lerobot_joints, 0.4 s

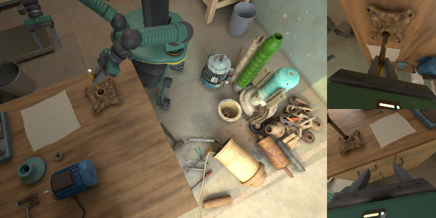R joints 92 52 117 79 146 -83 -26, 485 -337 931, 52 38 -77, 58 -81 0, 72. L joints 36 39 92 63 148 -66 167, 592 -20 970, 46 -57 -68, 78 63 -1, 18. Torso joints 264. Base. Camera 897 405 1687, -35 -12 -93, -33 94 0
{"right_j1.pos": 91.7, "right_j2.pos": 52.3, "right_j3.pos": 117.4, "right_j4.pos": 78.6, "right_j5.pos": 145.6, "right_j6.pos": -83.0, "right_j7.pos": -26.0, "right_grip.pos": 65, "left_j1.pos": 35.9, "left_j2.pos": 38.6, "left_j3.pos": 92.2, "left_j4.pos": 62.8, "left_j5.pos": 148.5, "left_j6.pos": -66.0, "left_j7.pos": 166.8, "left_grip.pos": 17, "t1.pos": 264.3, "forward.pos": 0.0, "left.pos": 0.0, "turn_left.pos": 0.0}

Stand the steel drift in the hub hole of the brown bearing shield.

{"right_j1.pos": 91.8, "right_j2.pos": 52.3, "right_j3.pos": 117.5, "right_j4.pos": 78.7, "right_j5.pos": 145.6, "right_j6.pos": -83.0, "right_j7.pos": -26.0, "right_grip.pos": 65, "left_j1.pos": 38.1, "left_j2.pos": 38.7, "left_j3.pos": 93.0, "left_j4.pos": 66.1, "left_j5.pos": 148.7, "left_j6.pos": -63.9, "left_j7.pos": 167.1, "left_grip.pos": 0, "t1.pos": 264.5, "forward.pos": 0.0, "left.pos": 0.0, "turn_left.pos": 0.0}
